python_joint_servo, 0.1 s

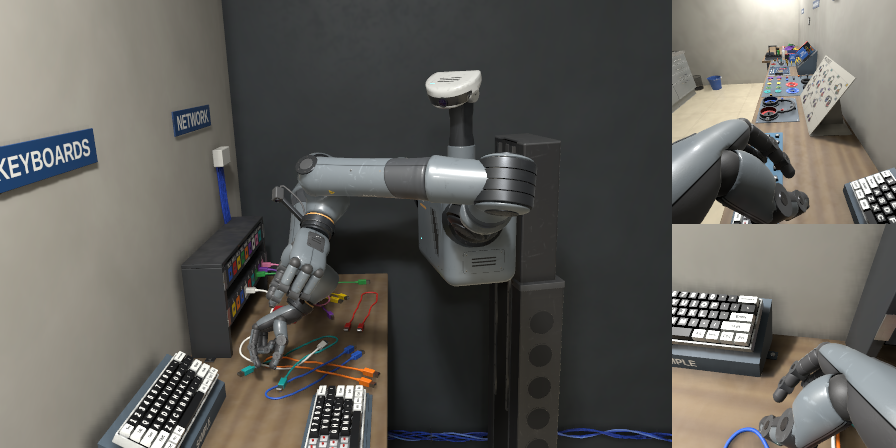R joints 100 22 -102 89 -131 54 -35, 546 155 55, 16 52 -84, 93 -37 -5, 9, tips 25 28 124, 25 64 124, 6 44 75, -13 40 67. L joints 129 102 -117 121 -115 94 -37, 507 381 291, 54 6 -84, 10 -100 0, 9, tips 25 -28 124, 25 -64 125, 6 -43 75, -13 -40 67. Torso joints 605. Base. Camera 495 1382 674, -10 -96 -25, -99 11 -5
right.servo_j([1.744, 0.385, -1.779, 1.557, -2.281, 0.951, -0.611])
right.gripper.move(0.009)
right.move_thumb(0.025, 0.028, 0.124)
right.move_index(0.025, 0.064, 0.124)
right.move_middle(0.006, 0.044, 0.075)
right.move_ring(-0.013, 0.040, 0.067)
left.servo_j([2.258, 1.785, -2.038, 2.113, -2.005, 1.642, -0.653])
left.gripper.move(0.009)
left.move_thumb(0.025, -0.028, 0.124)
left.move_index(0.025, -0.064, 0.125)
left.move_middle(0.006, -0.043, 0.075)
left.move_ring(-0.013, -0.040, 0.067)
torso.move(0.605)
base.move(0.000, 0.000, 0.000)

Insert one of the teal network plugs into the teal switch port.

right.servo_j([1.737, 0.368, -1.784, 1.612, -2.324, 0.988, -0.548])
right.gripper.move(0.010)
right.move_index(0.026, 0.064, 0.124)
right.move_ring(-0.013, 0.041, 0.067)
left.servo_j([2.258, 1.786, -2.038, 2.114, -2.005, 1.643, -0.653])
left.move_thumb(0.025, -0.029, 0.125)
left.move_index(0.025, -0.065, 0.124)
